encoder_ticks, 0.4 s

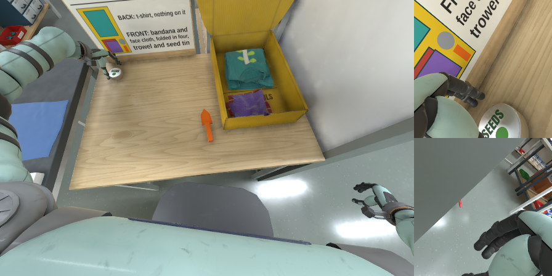R joints -41 36 27 128 50 -60 44, 231 -502 723, -1 0 -100, 88 -47 -1, 30, tips 13 18 105, 18 61 106, 3 61 106. L joints 65 72 -63 54 118 -47 -9, 641 497 813, 0 0 -100, -99 17 0, 78, tips 13 6 105, 18 -85 106, 3 -85 105. Torso joints 179. Base. Head 7 55. Camera 165 9 1271, 38 7 -92, 11 -99 -2
1582,2463,2360,3503,2612,1369,2547,30,13,18,105,18,61,106,3,61,106,2793,2866,1326,2668,3396,1512,1948,78,13,6,105,18,-85,106,3,-85,105,179,0,0,2048,2124,2679

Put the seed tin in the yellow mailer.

1582,2463,2360,3503,2612,1369,2547,30,13,18,104,18,61,106,3,61,106,2774,2844,1333,2645,3393,1531,1923,78,13,6,105,18,-85,106,3,-85,105,179,0,0,2048,2124,2679
